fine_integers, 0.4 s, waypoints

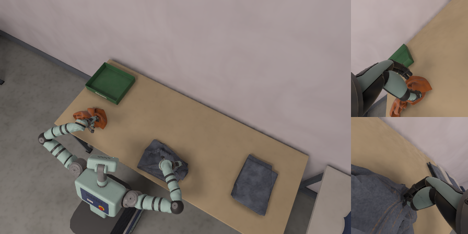R 506 -369 880, 0 0 -100, 71 -70 0, 0, tips 13 39 102, 18 46 105, 5 44 105. L 462 313 1021, 0 -1 -100, -99 -16 0, 43, tips 13 -12 105, 18 -67 105, 3 -68 105. Base. Camera 47 -561 2741, 40 19 -90, 47 -88 2
50552,-36923,87957,-28941,-12126,11,0,1328,3882,10159,1816,4630,10503,457,4437,10473,46200,31299,102092,23942,-20283,126,4329,1266,-1157,10459,1752,-6737,10535,292,-6754,10544,0,0,0

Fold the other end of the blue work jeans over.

52833,-38248,90402,-28533,-13204,78,0,1673,5976,8958,1653,2887,9637,400,3628,9976,46212,31301,102075,23942,-20284,120,4355,1276,-1175,10461,1749,-6705,10536,294,-6708,10540,-1,-1,0
